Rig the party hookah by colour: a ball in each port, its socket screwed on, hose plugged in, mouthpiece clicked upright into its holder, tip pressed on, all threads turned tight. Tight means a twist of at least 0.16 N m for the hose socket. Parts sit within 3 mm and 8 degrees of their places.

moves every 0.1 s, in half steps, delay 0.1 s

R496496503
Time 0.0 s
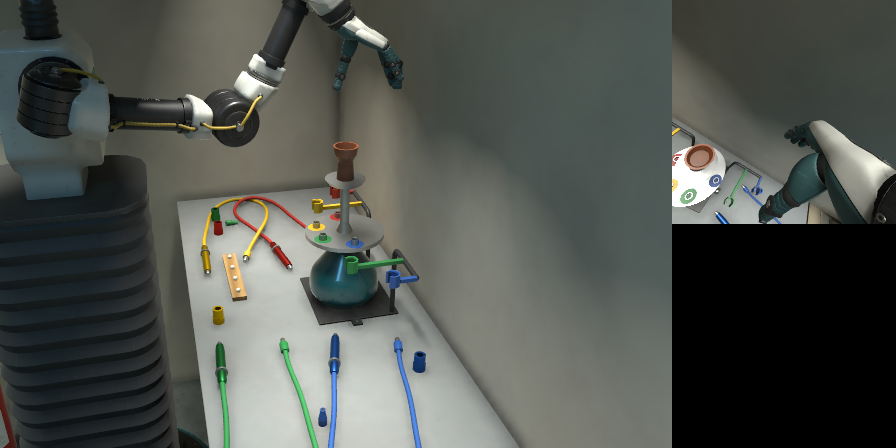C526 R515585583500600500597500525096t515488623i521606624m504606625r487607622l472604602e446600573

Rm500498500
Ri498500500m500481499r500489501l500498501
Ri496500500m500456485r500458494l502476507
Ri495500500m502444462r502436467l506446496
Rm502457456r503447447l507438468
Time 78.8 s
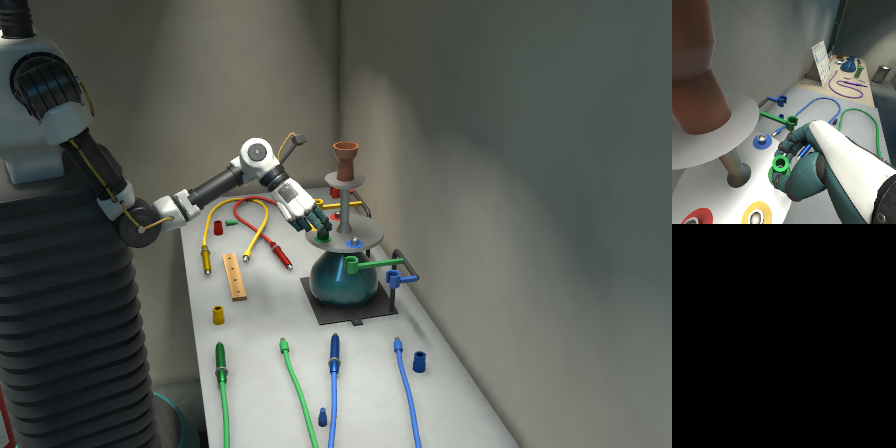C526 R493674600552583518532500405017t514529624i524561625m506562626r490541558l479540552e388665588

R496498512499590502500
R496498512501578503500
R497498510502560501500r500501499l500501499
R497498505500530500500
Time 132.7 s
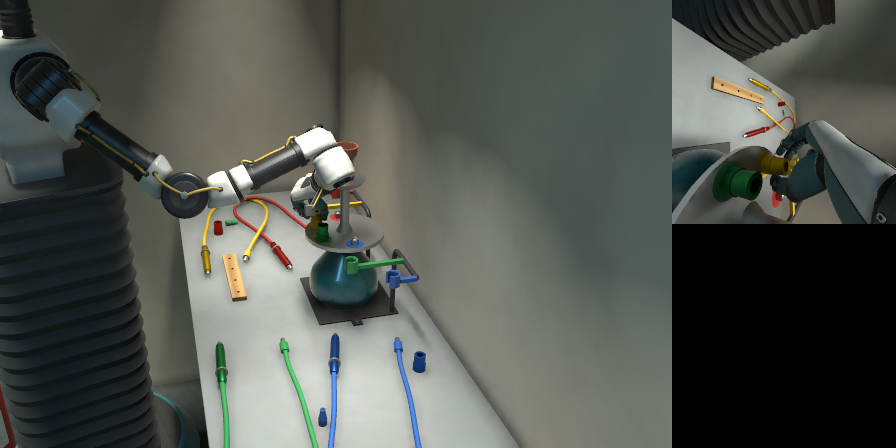C526 R489673616527584547414500551028t515526625i524568626m506568626r490540566l479539559e421640570

R495498502500510500500
R496498500500518500500t500503500i500493500m500494500
R495496502500528500500t500500499i500493499m500494499
R493498505498554499500t501503499i500497499m500499499
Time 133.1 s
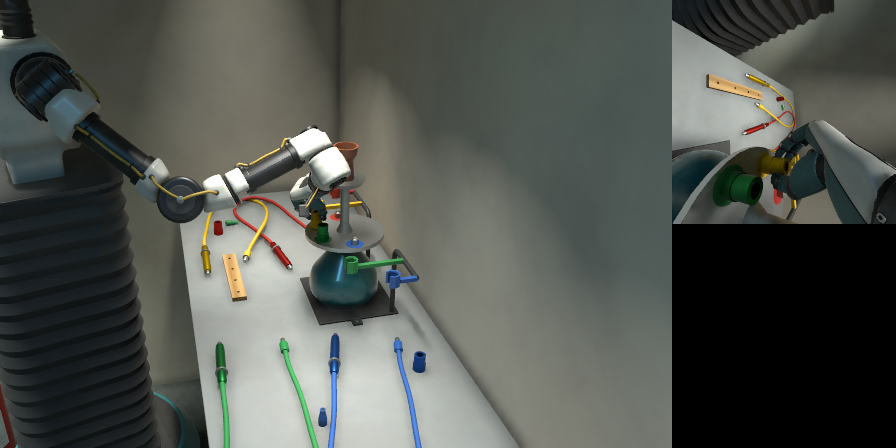C526 R489674616531584544419499559020t515528625i524564626m506563626r490540566l479539559e420642568

R492498507498580499500t501512497i499494498m500496498r500500499l500501499
R492498507501592498500t502520495i498492497m500494497r500500497l501500497
R494498511501594498500t503525492i498489496m500490496
R496496512501590498500r500500497l501501497
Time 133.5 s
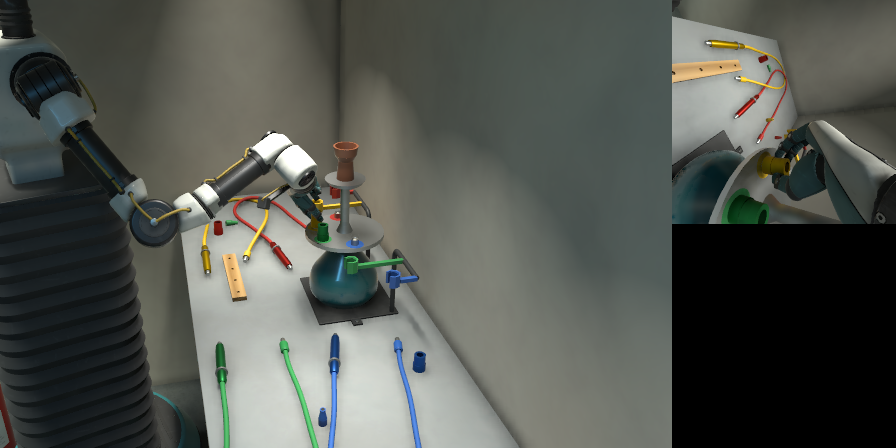C526 R488674616550584520463500593018t514529624i524562626m506562625r490540564l479539558e407651557

R496496512501586498500t504523492r500500497l501501497
R499496511501582498500
R499496511498580499500r500500497l500500498
R502496510498582499500
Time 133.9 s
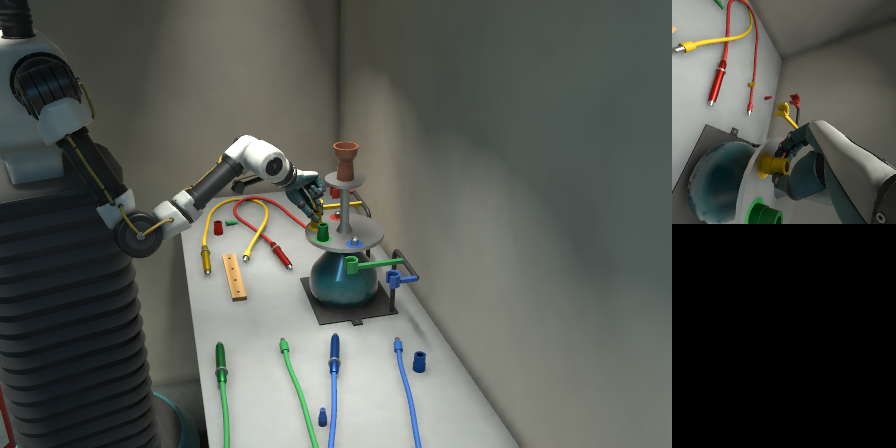C526 R488674617552584488523499597017t514530624i524562625m506562625r490540561l479540555e394662568

R502496510498584499500t504522492r500501497l500500498
R502496510498586499500
R504496509496582498500
R503496508496572498500t504522493i498488496m499489495r499501498l500501499
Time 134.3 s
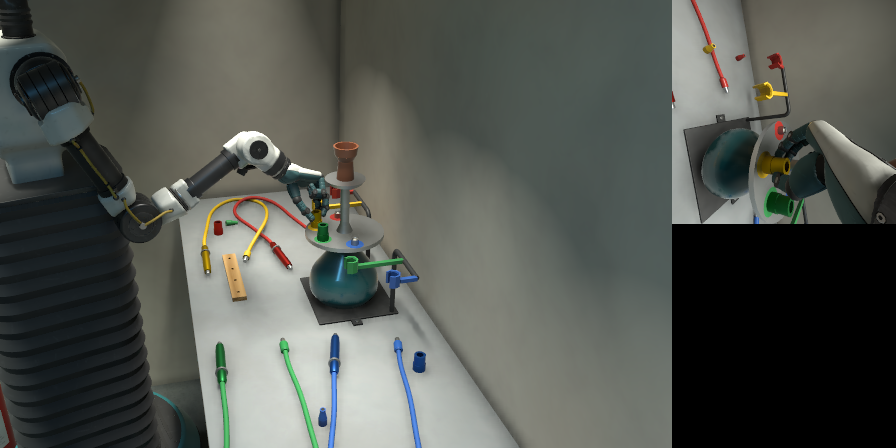C526 R489674617536585461574499567017t514530624i524562625m506562625r490541558l479540553e387665593

R502496505498552499500
R500496504498526499500
R498496504497508501500
Rr500502499l500501499
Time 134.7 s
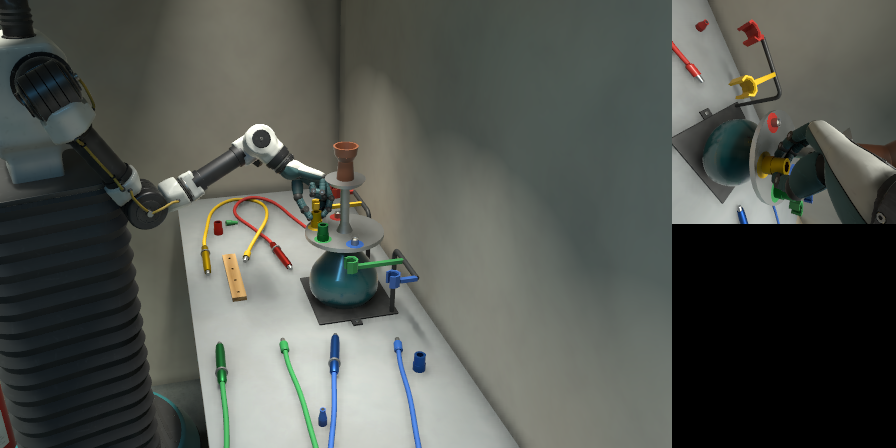C526 R489674617523584451591499542017t514530624i525561625m506561625r490542557l478541552e388662605

hold
R496496503500498500500t502512497i498495499m500495498r500501500
R496496503500494500500t500500499i500499500m500499500r500499500l500499501
R495496502500486500500t500498500i500502500m500502500
R494496499500474500500t500496500i501504500m500504500r500499500
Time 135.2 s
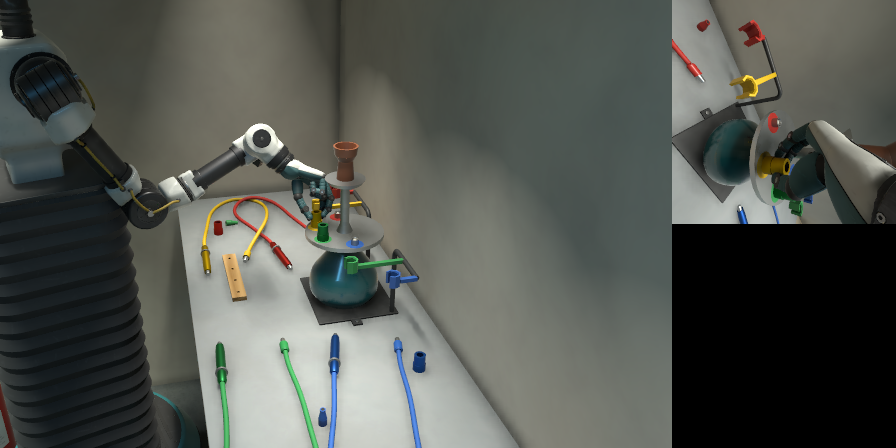C526 R489674617523584451590500543018t514529625i524562626m506562626r490543556l478542551e388661605

R492498498500454500500t500496500i500505500m500505500
R491496495500432500500i500504500
R492496494500418500500t500499500r500499502l501500502
R493496492500414500500t501501500i499501500r500499504
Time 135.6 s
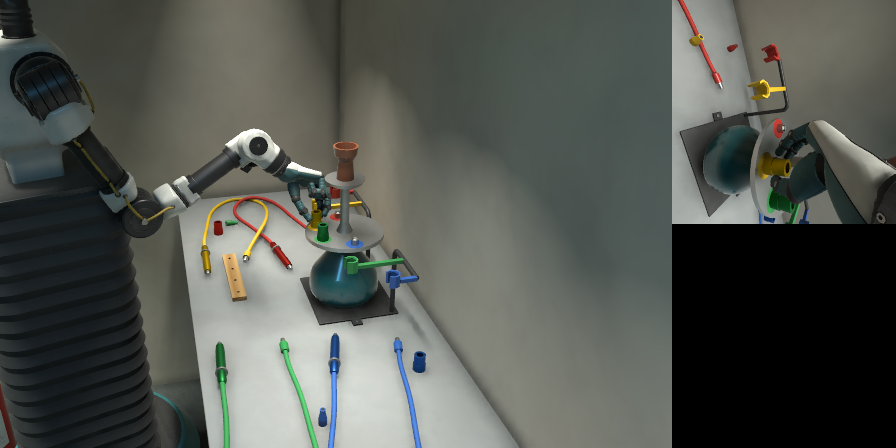C526 R488674617537584461572500569028t514524624i525567626m506567626r490542556l478541552e387665596

R495498493500416500500l501499505
R495496493502418501500r500499506
R497496494502418501500t500501500l500499502
R497496494502416501500r500500504l500500502
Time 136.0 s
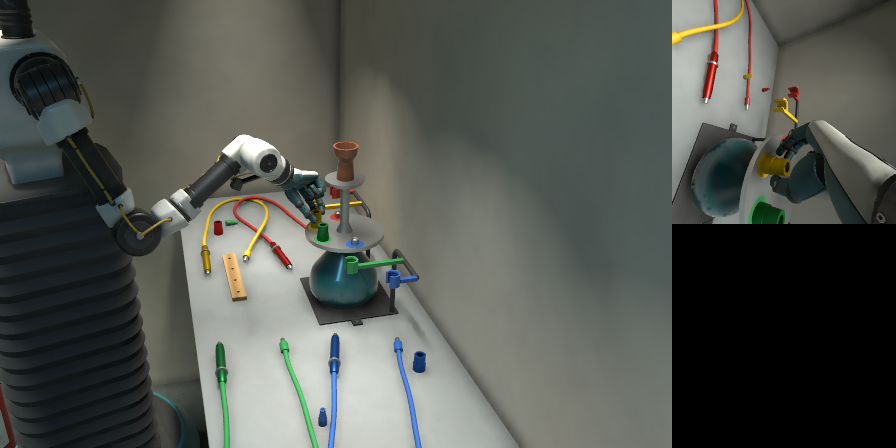C526 R488674617554584489520501598028t515525624i524568626m506567626r490540561l479540556e393663571

R499496493502414501500r500500502l500500502
R503494490501410503500r500500502
R505496491501406503500
R506496492502408501500l501500501
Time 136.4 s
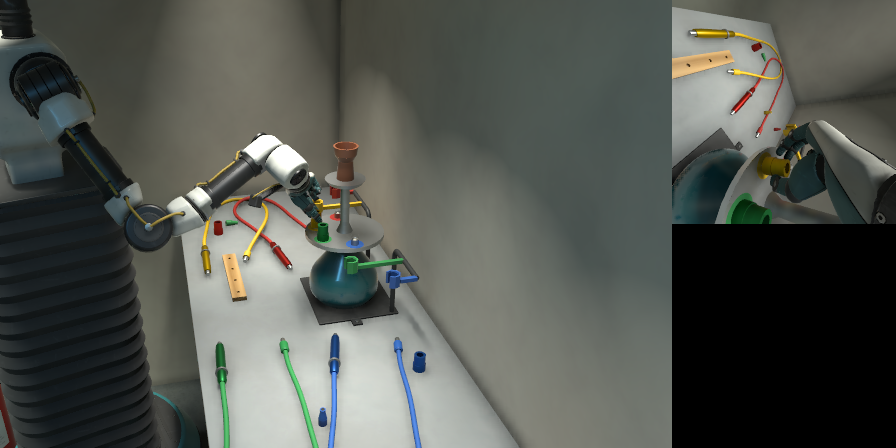C526 R488674616550584522459501591027t515525624i524568626m506567626r490540565l478540558e406652557

R505496496502420501500
R501494498500440500500
R497494501499470502500
hold
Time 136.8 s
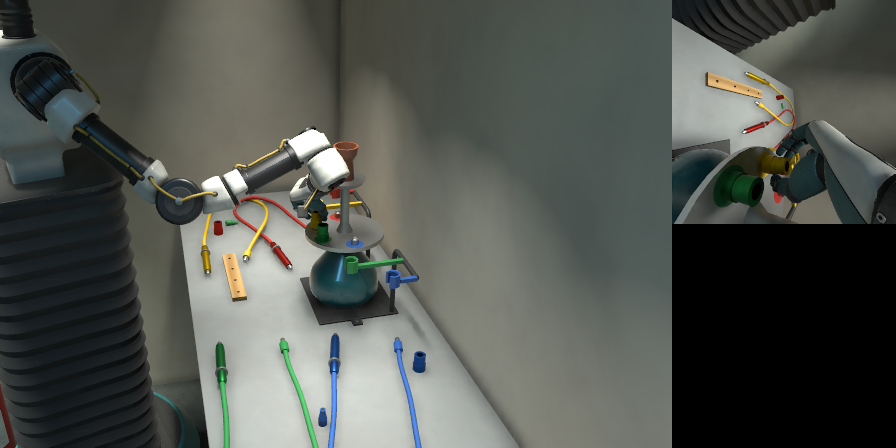C526 R489674616530584546416500554027t515526624i524568626m506567626r490540566l479540559e420641568

hold
hold
hold
R497496501500504500500t500504500i500496500m500495500
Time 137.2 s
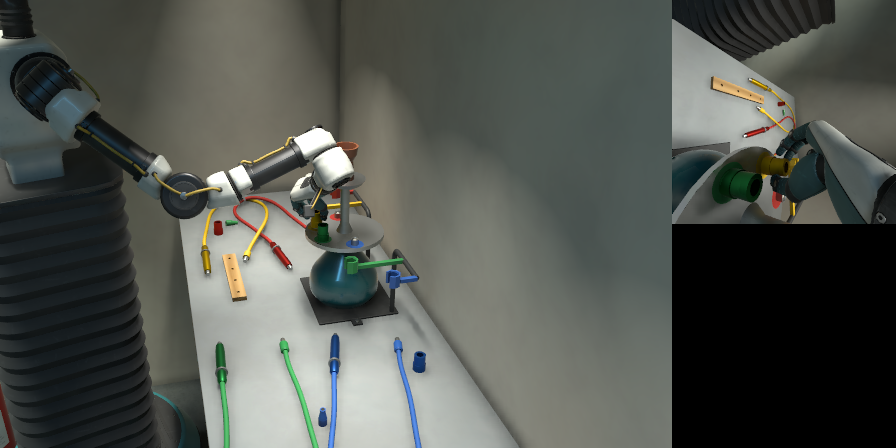C526 R488674616527584547414500551027t515526624i524568626m506567626r490540566l479540559e421640570

R497496501500508500500t500505500i500494500m500494500
R496496500498516499500t500505500i500494500m500494500
R495498502499530497500t500499500i500494500m500494500
R493498505501556498500t501504499i499497499m500497499
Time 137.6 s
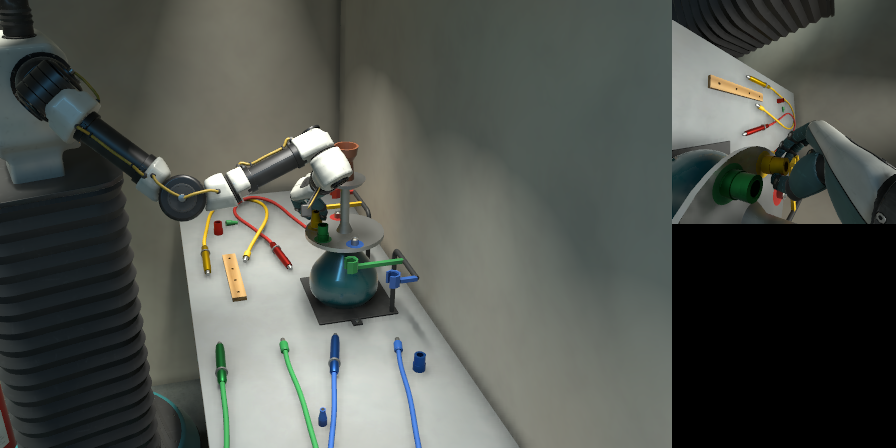C526 R489674616530584545417500556020t515528625i524564626m506562626r490540566l479540559e420642568

R492498507500580500500t502513497i499494498m500494497r500501498l500500499
R492498507500592500500t503522493i498491496m500492495r500500497l500500497
R493498510501594498500t503524492i498489496m500490495
R494496511501590498500t504523492m500489495r500500497
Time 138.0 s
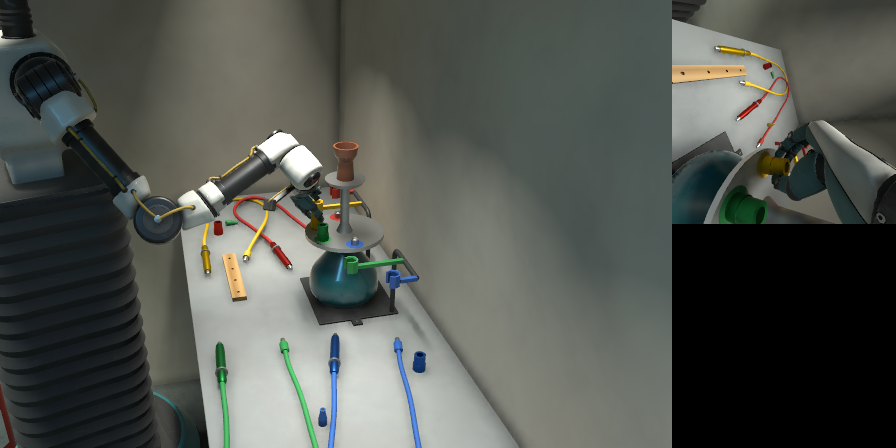C526 R488674616548584524455501589018t514529625i524562625m506561626r490540565l479540558e407651558

R496496512501584498500r500500497l501501498
R496496512501582498500l501501498
R497496510500580500500r500500497l501501498
R499496511498582499500l500500498
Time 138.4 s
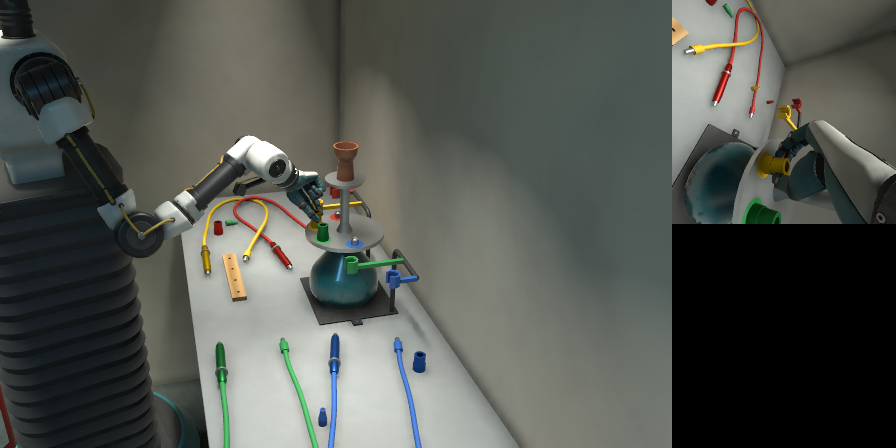C526 R489674617554584492516500599017t514529624i524562625m507561625r490540561l479540555e394662569

R500496509498584499500
R502496510498586499500r500501497l500500498
R503496508498582499500
R501496507498574499500
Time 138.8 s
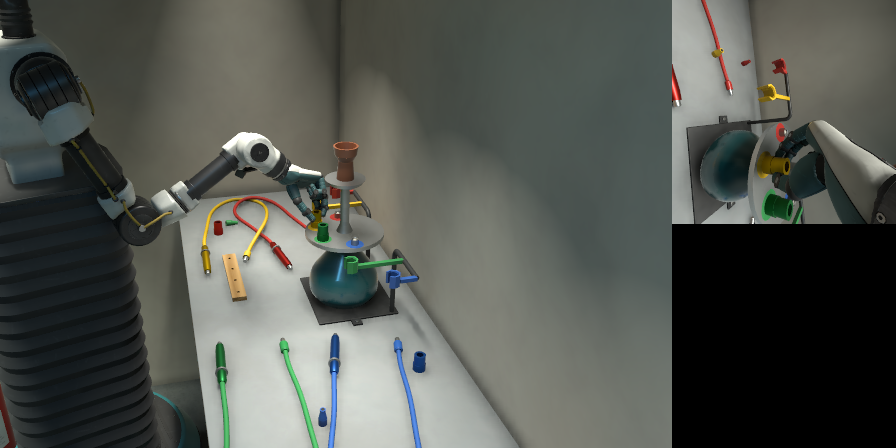C526 R489674617539584463569500573017t514530624i524562625m507561625r490540559l479541553e387665593

R501496507498554499500t505522493i498488497r499501499l500501499
R497496505498526499500
hold
Rr500502499
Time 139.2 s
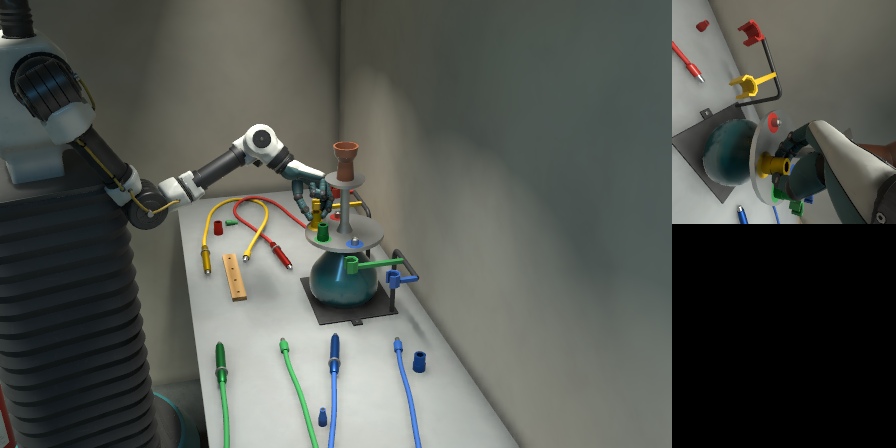C526 R489674617523584451591500542017t514530624i524562626m507561626r490541557l478541551e388662605

hold
R495496504497498501500t502512497i499494498m499494498r500501500
R495498504499494502500t500499500i500499500m500499500r500499500
R495498502499486502500t500498500i500502500m500502500
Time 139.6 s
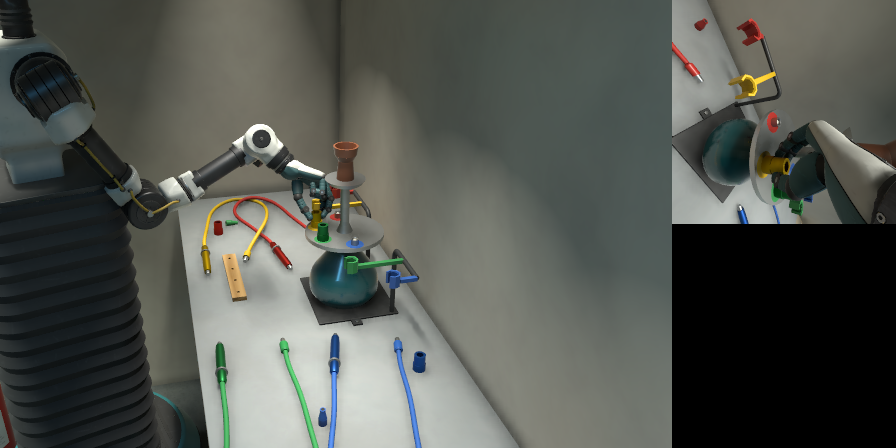C526 R489674617523584451591500542018t515529624i524563626m507561626r490543556l478542551e388661605

R493498501500474500500t500496500i500504500m501504500r500499500
R491498500500454500500t500496499i500506499m500507499r500499502l500499501
R493496496500430500500t501497500m500506499r500497503l500499503
R492496494500416500500t501500500i500502500m499503499r500499506l500499503
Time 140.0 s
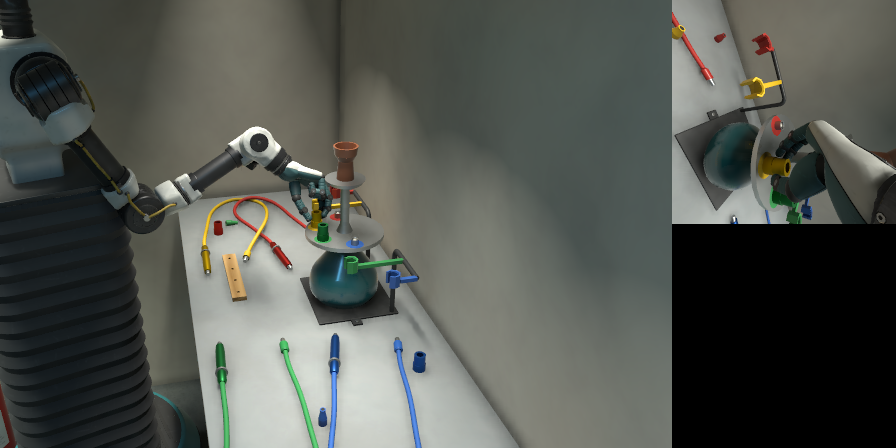C526 R488674618532584456581500558026t514526624i524566626m507566626r490542557l478541551e387664600

R493496492500414500500l501499506
R495496493500418500500i500499500m500499500r500500504
R496496495502418501500l500500503
R496496495502418501500r500500502l500500502
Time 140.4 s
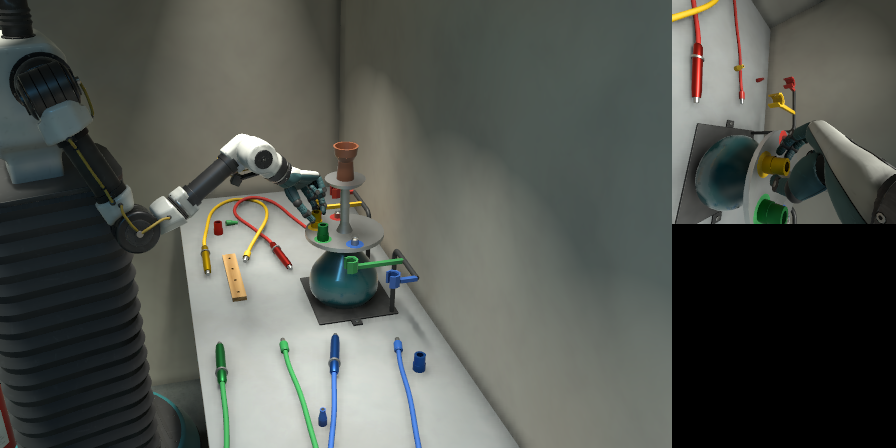C526 R488674617551584481534501594028t515525624i524569626m506569625r490540563l479540557e391665577

R497496492502416501500r500500502
R500496491502414501500
R503496490501410503500r500500502l500499501
R505496491499406502500
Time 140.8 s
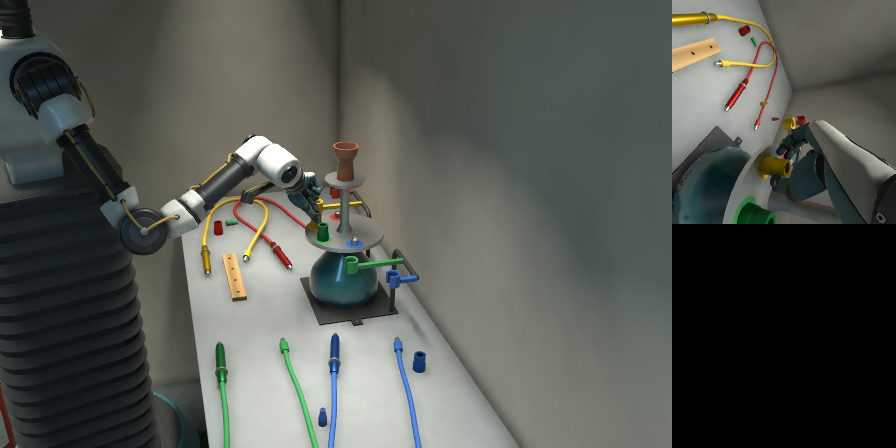C526 R488674617553584514474500597028t515525624i524568625m506568625r490540565l479540559e402655558

R505494494500408500500
R504494497502420501500
R501494498502440501500
R498494499500468500500
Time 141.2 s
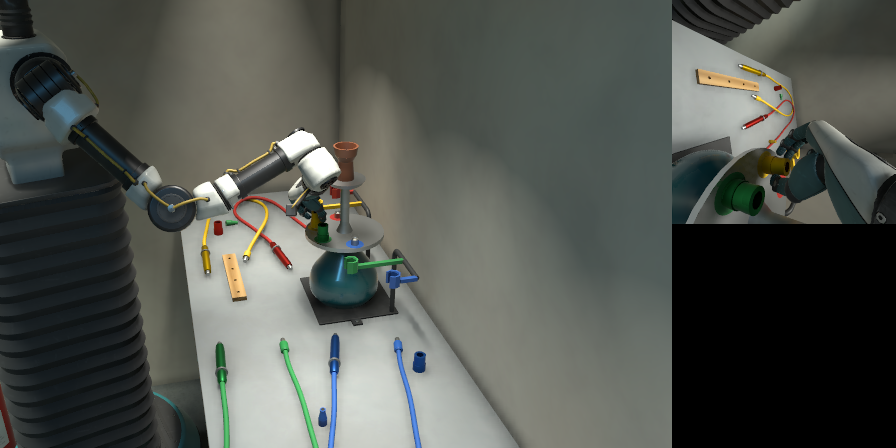C526 R489674616535584542422500563028t515525624i524568625m506568625r490540566l478539560e417644565

hold
hold
hold
hold
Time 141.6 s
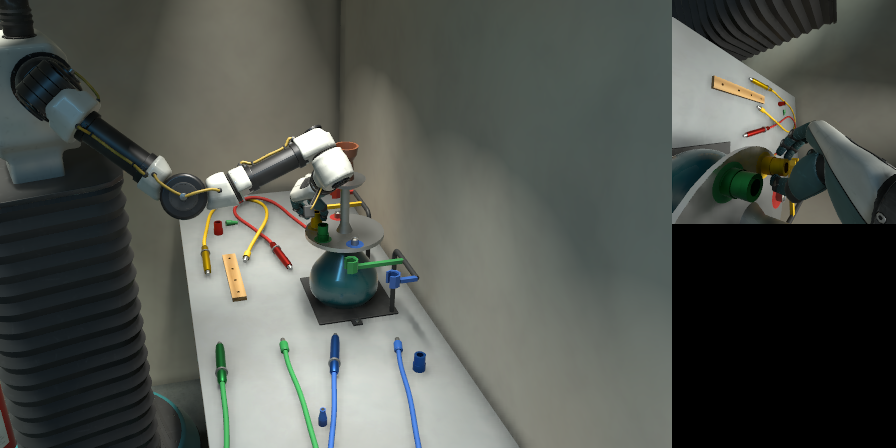C526 R488674616528584547414500551028t515525624i524568625m506568625r490540566l478539560e421641569

R499496502500504500500t500504500i500496500m500497500
R496496503500508500500t500505500i500495500m500495500
R495496502500518500500t500505500i500495500
R495498502500530500500t499500500i500495500m500495500
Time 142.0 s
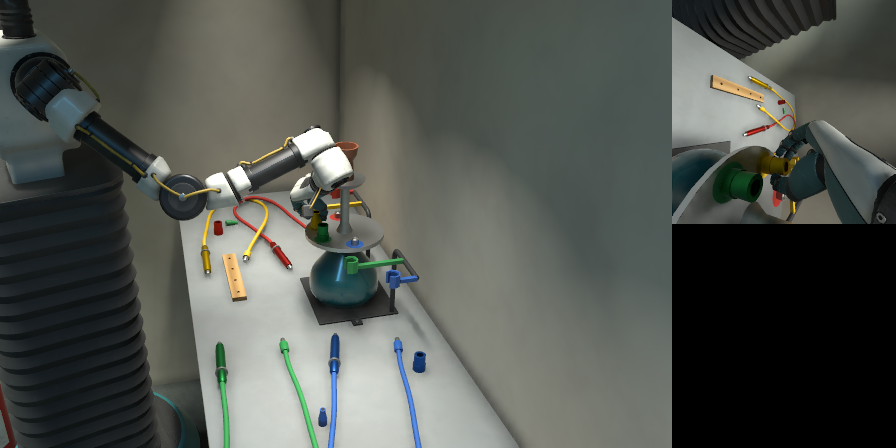C526 R489674616529584546415500553023t515527625i524565625m506566625r490540566l478539560e420641569

R494498503500554500500i500499500m500495500
R492498507500578500500t501499500m500498500
R491498509500592500500t502510498i499496499m500498499r500500499l501500499
R493498510501594498500t503519495i499492498m499494497r500500497l501500497
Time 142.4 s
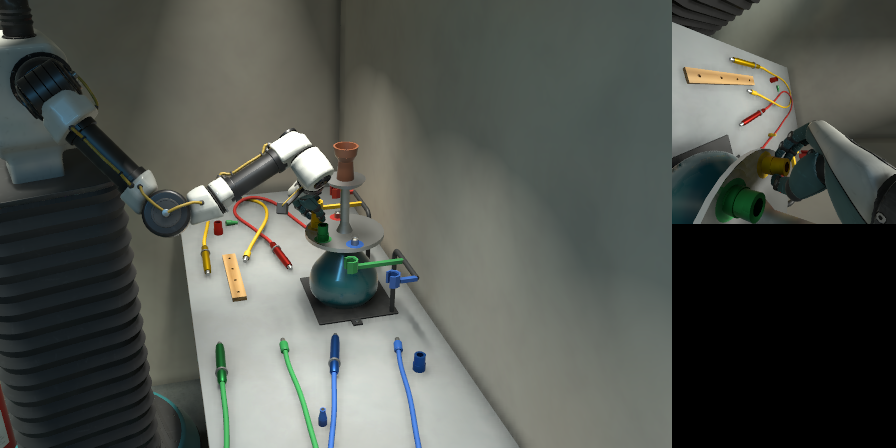C526 R488674616544584532441500581021t514527625i524563626m507563626r490540566l478539560e411648559

R496496512501590498500t502524492i498489496m499490495
R498496512501584498500r500500497
R498496512500582500500i498489496m500489495r500500497l501500497
R501496512498580499500r500500497
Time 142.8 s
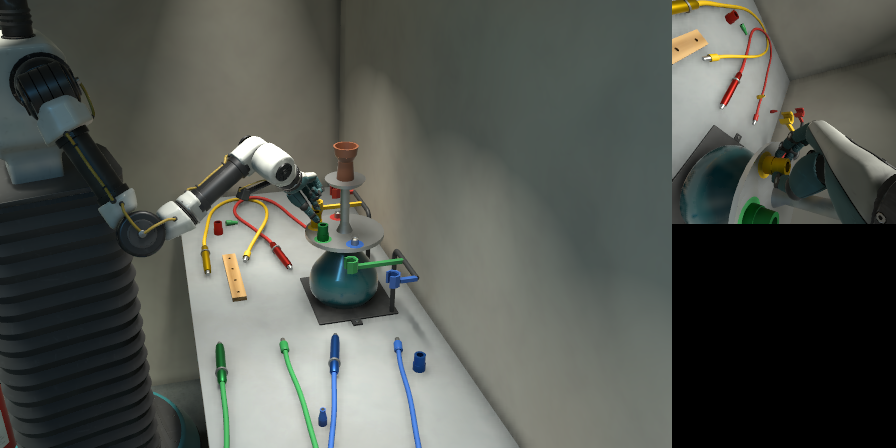C526 R488674616554584499501500600017t514530624i524562625m506562625r490540563l479539557e397660564

R502496510498580499500r500500497
R502496510498584499500t503522493r500500497l500500498
R504496509498586499500
R504496509498582499500
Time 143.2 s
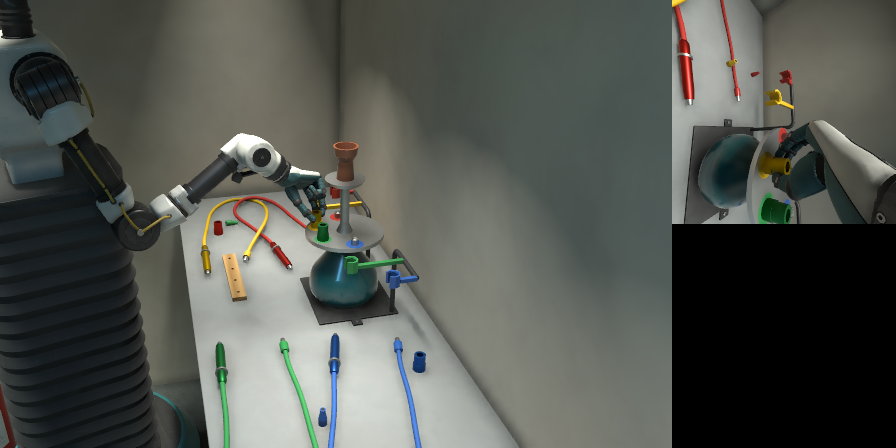C526 R488674617544584470556499583017t514530624i524562625m507562625r490539560l479539554e388665587

R503496506496574498500r500501498l500501498
R502496505496554500500
R500496504497526501500
Rr499501499l500501499
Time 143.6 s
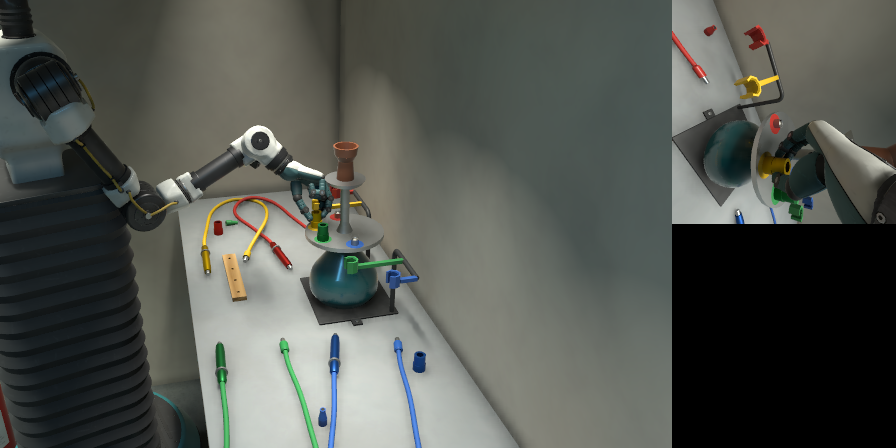C526 R489674617524584451590500544017t514530624i524562625m507562625r491540558l479540552e388662604

hold
hold
R497496501500496500500t501511497i499495499m499495498
R496496500500490500500t500500499i500500501m500499500r501500500
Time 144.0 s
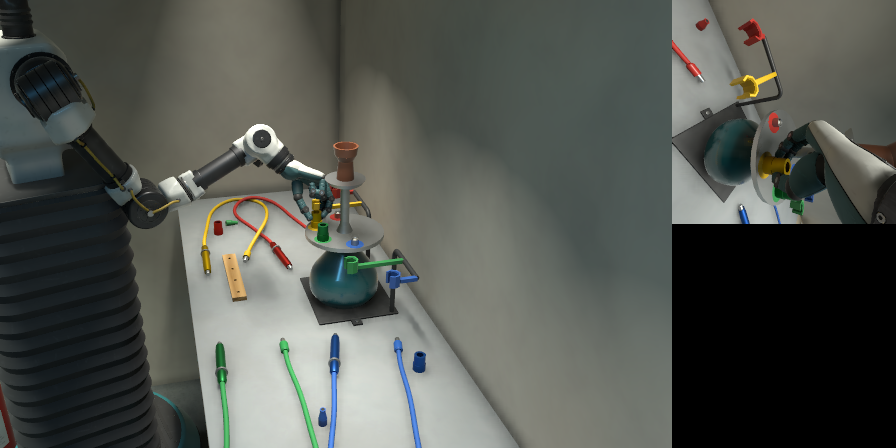C526 R489674617522584451591500541017t514530624i524562625m507562625r490541557l478541551e388661605

R496496500500480500500t500498500i500502500m500502500l500499500
R494496499500466500500t500496500i500504500m501504500
R492496498500442500500t500497500i500504499m500504499
R492496494500422500500m500503500
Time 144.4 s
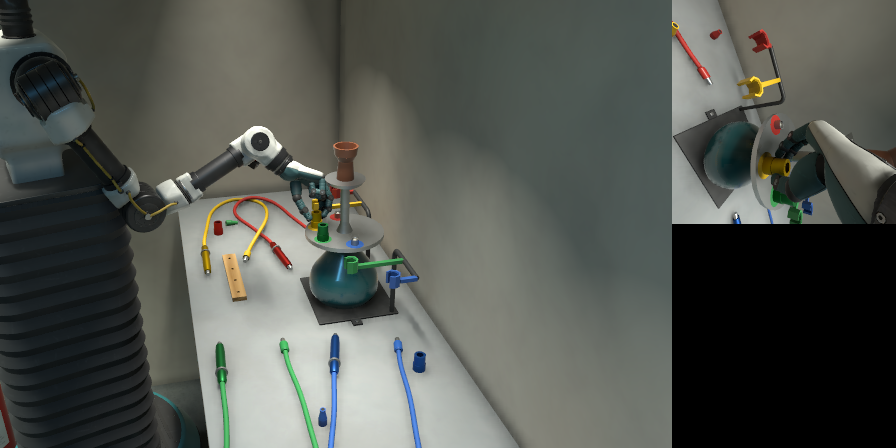C526 R489674617529584454584500554022t515527624i524564625m507565625r491541557l478540551e387663602

R492496494500414500500r499499502l500500503
R492496494500416500500i500501500r499499506
R494496495502418501500t500501500r499500505l501499506
R495498493502418501500r500500503
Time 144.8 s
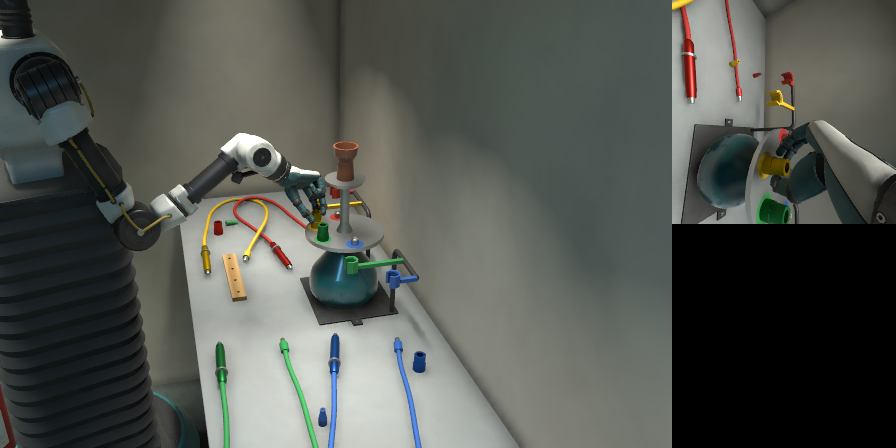C526 R488674617550584477541501591027t514525624i524567625m507567625r490540559l478540553e390665581

R497496494502416501500r500500502l500500503
R497498492502414501500r500500502l500500502
R500496491502412501500r500500502
R503496490502408501500r500500502l501500502
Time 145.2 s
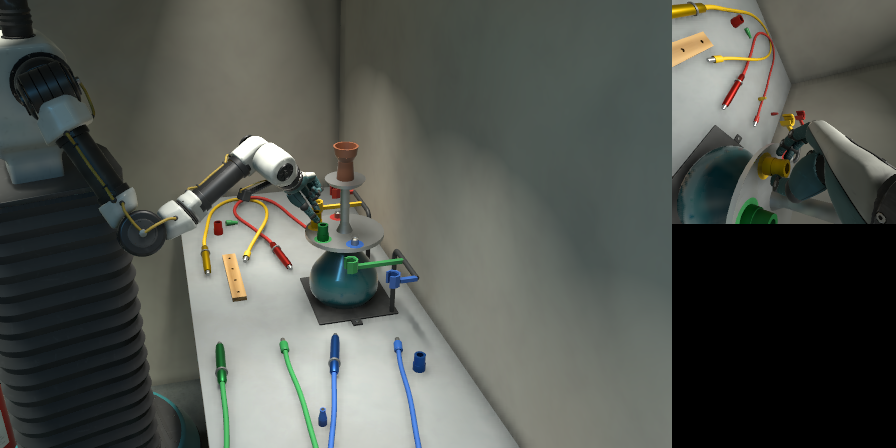C526 R488674617554584509482501598027t515526624i524567625m507567625r490540563l478539558e400656559

R506496492501406503500r500500502
R505494496501414503500
R503494499502426501500
R498494499500454500500
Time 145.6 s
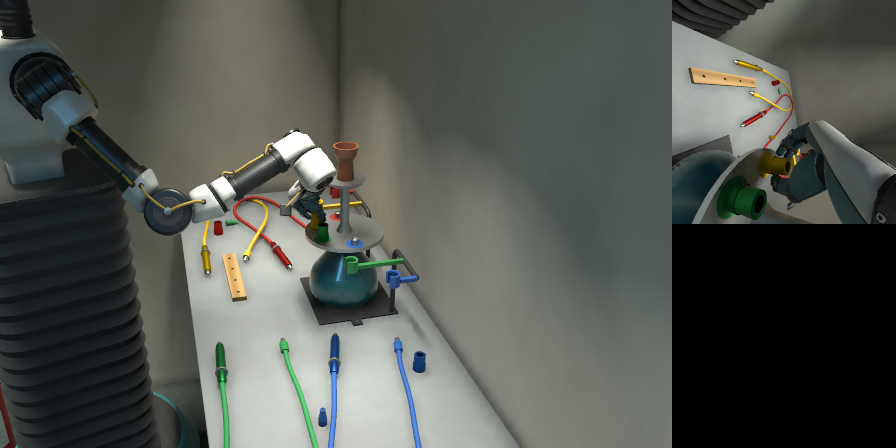C526 R489674616537584540426500568027t515526624i524567625m507567625r490540565l479539560e416645563

hold
hold
R496496498500500500500
Rt501500500
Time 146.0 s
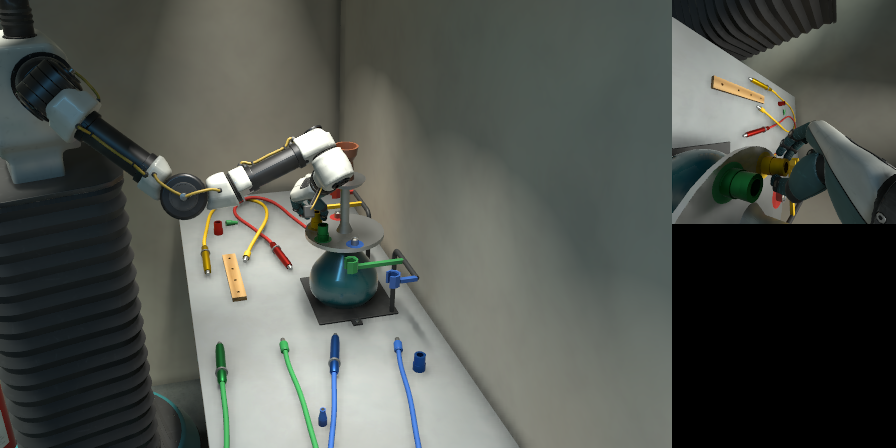C526 R488674616528584547414500551027t514526624i524567625m507567625r490540566l479539560e421641569

hold
Rt500504500i500498501m500496500
R496496503500504500500t500505500i500497501m500495500
R496496503500508500500t500505500i500496500m500495500
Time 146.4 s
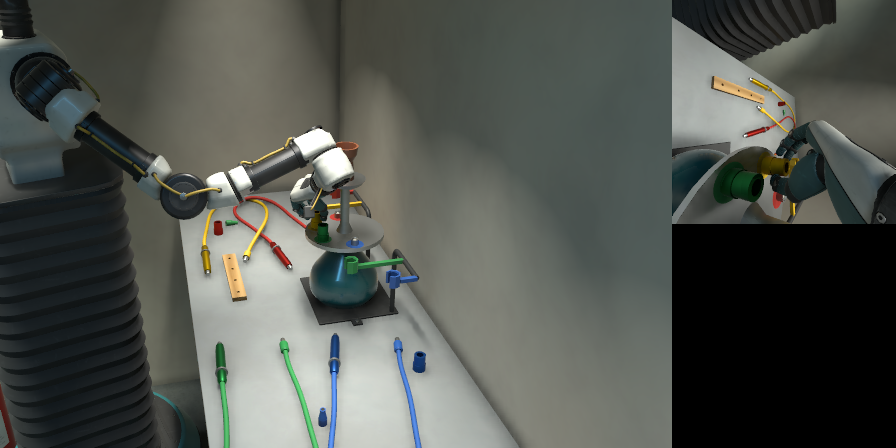C526 R488674616528584547414500551026t515526624i524567625m507567625r490540566l479539560e421640570

R495496502500516500500t500499500i500494500m500495500
R495498502498524499500t500499500i500494500m500495500
R494498503498548499500t500504499i500499499m500499499
R493498505500576500500t501514497i499496498m499496498r500500499l500500498
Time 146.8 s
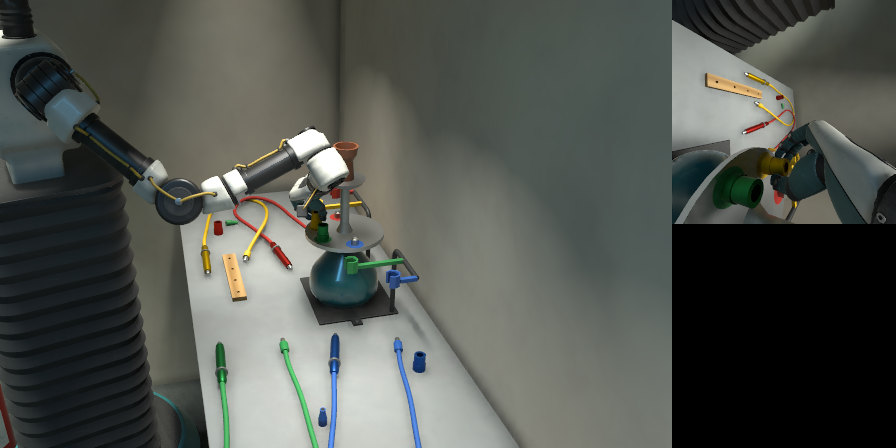C526 R488674616533584543420500560021t515526625i524562626m507561626r490540566l479539560e418643566

R492498507500590500500t502522494i498493497m499493496r500500497
R493498510500596500500t504524492i498490497m499490495l501500497
R494496512501592498500r500500497
R494496511501586498500i498489497m500489496r500500497l501501497
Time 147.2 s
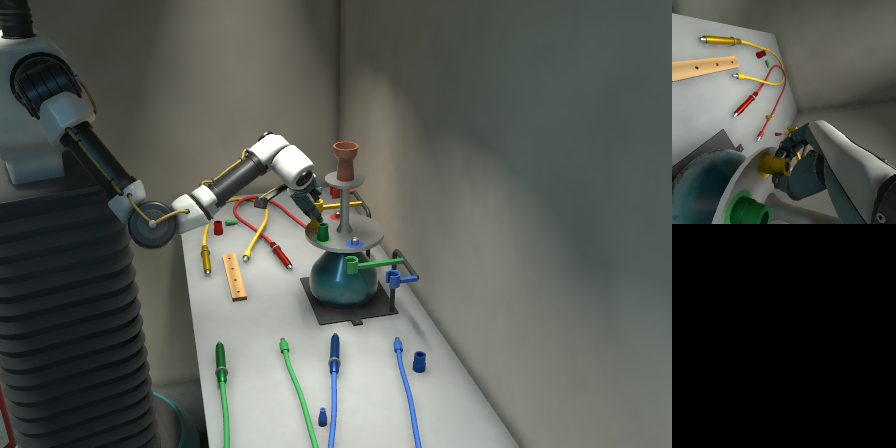C526 R488674616551584517468501595018t514529624i524563625m506562625r490540563l479539558e404653558

R496496512501582498500
R496496512501582498500r500500497l500500498
R499496511498582499500m499489495r500501497l500500498
R500498509498582499500
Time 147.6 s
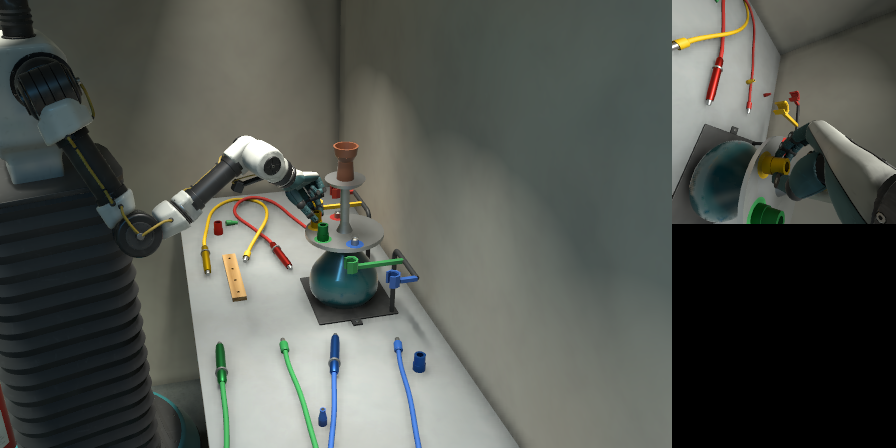C526 R488674617552584486527499596018t514529624i523562626m507561626r490540560l479540555e392664574

R502498510498586499500i499489496r500501498l500501498
R502496510498582499500
R503496508497576501500t504522493r500501498l500501498
R501496507498560499500
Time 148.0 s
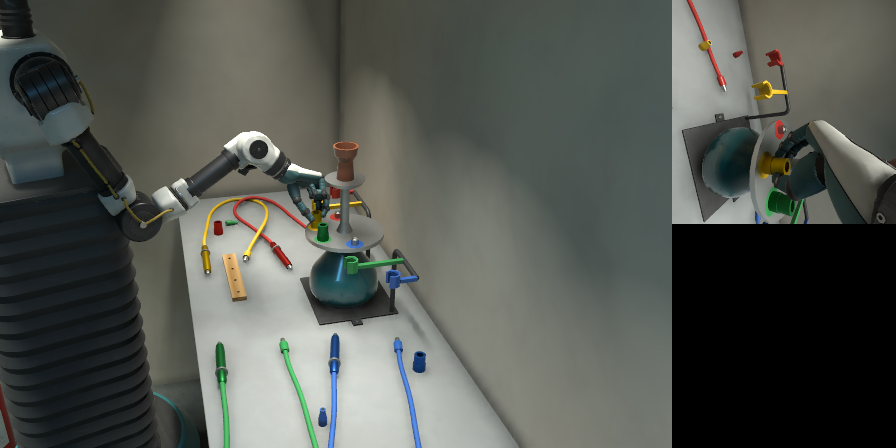C526 R489674617535584459576499565017t514530624i524562625m506561625r490541558l479541553e387664597

R497496505498532499500
Rr499501499l500501499
hold
hold
